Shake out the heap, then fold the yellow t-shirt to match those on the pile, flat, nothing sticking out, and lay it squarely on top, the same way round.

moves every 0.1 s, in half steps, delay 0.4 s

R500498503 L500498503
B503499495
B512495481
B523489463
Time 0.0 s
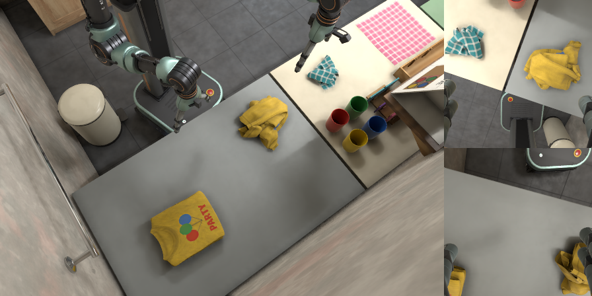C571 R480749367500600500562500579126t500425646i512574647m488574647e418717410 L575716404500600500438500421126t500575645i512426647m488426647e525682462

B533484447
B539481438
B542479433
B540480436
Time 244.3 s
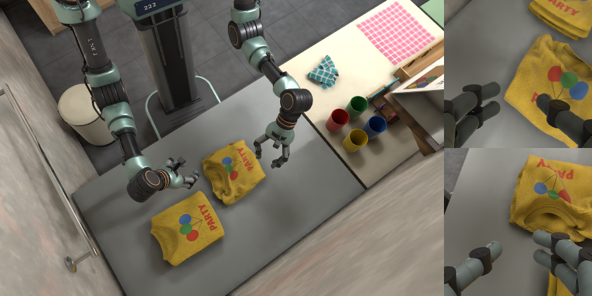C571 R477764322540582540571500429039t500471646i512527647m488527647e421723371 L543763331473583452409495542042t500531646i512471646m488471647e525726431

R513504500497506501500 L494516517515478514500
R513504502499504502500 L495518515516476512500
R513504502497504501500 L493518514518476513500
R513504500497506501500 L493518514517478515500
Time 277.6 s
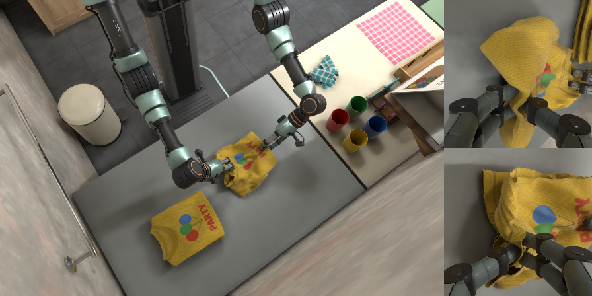C571 R509781328549582530570442542000t500494643i512508646m488507644e443716380 L544781348441573464438431463000t500508647i512494648m488494649e544715438

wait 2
R501502503 L503504506
R501508503 L508510510
R501512503 L510514511
R501512503 L511514509
R501512503 L510514511
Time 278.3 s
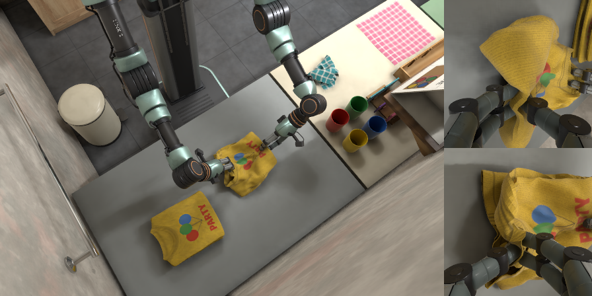C571 R509781328549582530570442542000t500494643i512508646m488507644e443717380 L544781348441573465438431463000t500508647i512494648m488494649e545714437

R500512504 L508514510501500498500
R502512504 L507512508
R502512504 L507512508
R501512503 L507512508
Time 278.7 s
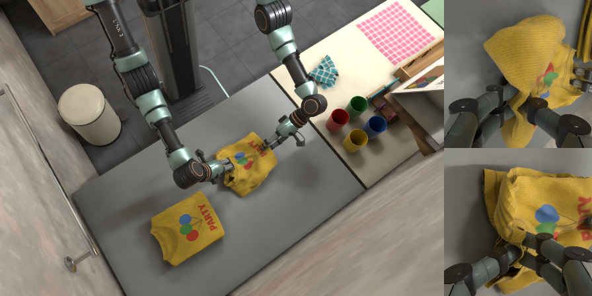C571 R510784328549582530570442542000t500494643i512508646m488507644e444716379 L546784349441573465438431463000t500508647i512494648m488494649e546714437

R500514504 L505512507
R500514504 L503512506
R500514504 L503510506
R501512503 L505510507
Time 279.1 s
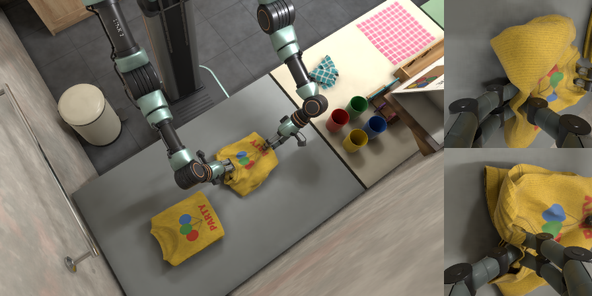C571 R510787328549582530570442542000t500495643i512508646m488507644e445715378 L548787351441573465437432463000t500508647i512494648m488494649e548712436

R501510503499500502500 L503510506
R500502504498500503500t500503499i500496498m500498499 L501504505
R500494504496500507500t500495501i500502500m500504501 L500498504
R496490502t500488503i500509501m500510502
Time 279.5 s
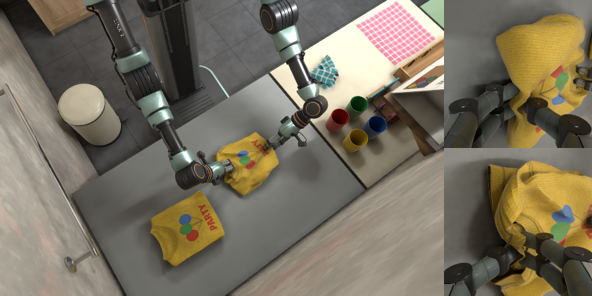C571 R510790329549582530570442542000t500495643i512508646m488507644e446714377 L549790351441573465437432463000t500508647i512494648m488494649e550710435

R496492500t500490503i500507501m500508502
R492492498t500488502i500510501m500510502
R493492496t500495501i500505501m500505501
R490494497t500492500i500508500m500508500
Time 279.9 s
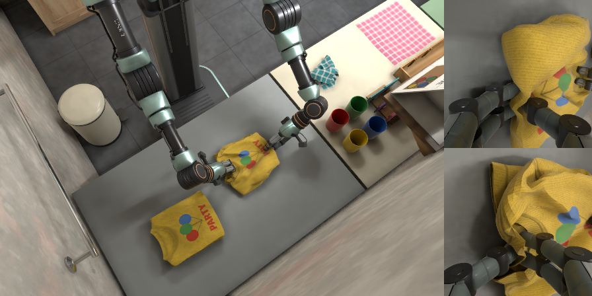C571 R511791329547583529571445543000t500494643i512508646m488507645e447714378 L550792352441573465437432463000t500508647i512494648m488494649e551708433

R490494497t500497500i500503500m500503500
R492492498t500493500i500507500m500507500
R494492499t500497500i500503500m500503500
R497490501496502507500t500492500i500509500m500509500
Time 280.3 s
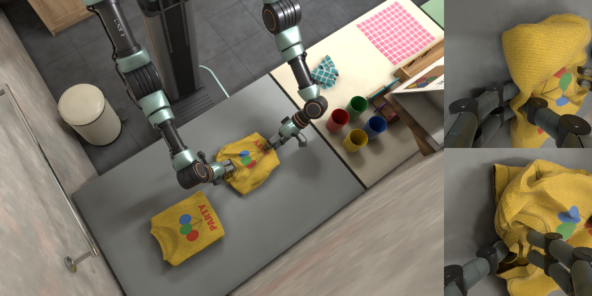C571 R509790328546584528572446543020t500481646i512518647m488518647e446714378 L550792352441573465437432463000t500508647i512494648m488494649e552708433

R501488503492502514500
R503486506487500518500
R503486506487500518500
R503488506489500519500
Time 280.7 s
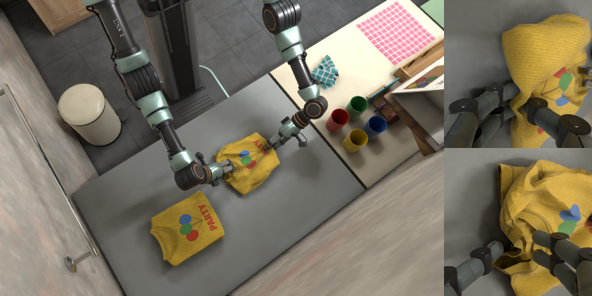C571 R508789327547584528572446543032t500475646i512524647m488524647e445714377 L550792352441573465437432463000t500508647i512494648m488494649e551708433

R502486504489500519500
R504486505490500517500
R502488504490500517500
R502488504489498519500
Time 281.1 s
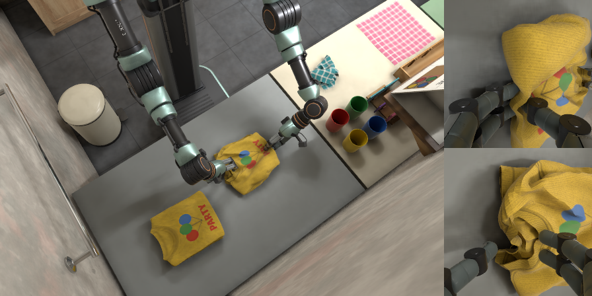C571 R508787327537590522578457546045t500469646i512530647m488530647e447717382 L550792352441573465437432463000t500508647i512494648m488494649e551708433

R504486505489500519500
R504486505489500519500
R501488505490500517500
R501492503492500509500
